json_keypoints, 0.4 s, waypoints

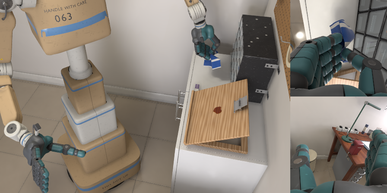R 543 -292 973, 91 39 -9, 40 -87 29, 156, tips 0 -96 181, 43 93 184, 14 93 184, -14 93 184, -43 93 184. L 285 659 975, 18 31 -93, 64 69 35, 0, tips 0 20 178, 43 -2 183, 14 -2 183, -14 -2 183, -43 -2 183. Camera 1192 -310 1920, -60 36 -71, 53 85 -1
{"right": {"points": [432.9, -339.0, 983.5, 507.2, -215.1, 947.6, 578.1, -368.2, 998.8], "thumb": [0.0, -95.8, 180.6], "index": [42.7, 92.8, 183.7], "middle": [14.2, 92.9, 183.7], "ring": [-14.2, 92.9, 183.7], "little": [-42.7, 92.8, 183.7]}, "left": {"points": [263.5, 622.4, 1086.7, 291.2, 666.3, 978.1, 278.4, 652.5, 971.1], "thumb": [0.0, 20.4, 178.2], "index": [42.7, -2.1, 182.6], "middle": [14.2, -2.1, 182.6], "ring": [-14.2, -2.1, 182.6], "little": [-42.7, -2.0, 182.6]}}

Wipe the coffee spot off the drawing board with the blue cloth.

{"right": {"points": [433.5, -339.8, 982.8, 507.8, -215.8, 947.1, 578.7, -368.9, 998.2]}, "left": {"points": [311.4, 532.3, 1091.0, 343.5, 578.2, 984.4, 331.0, 564.7, 976.7], "thumb": [0.0, -1.8, 168.2], "index": [42.7, 7.6, 178.3], "middle": [14.2, 7.5, 178.3], "ring": [-14.2, 7.5, 178.3], "little": [-42.7, 6.4, 178.1]}}
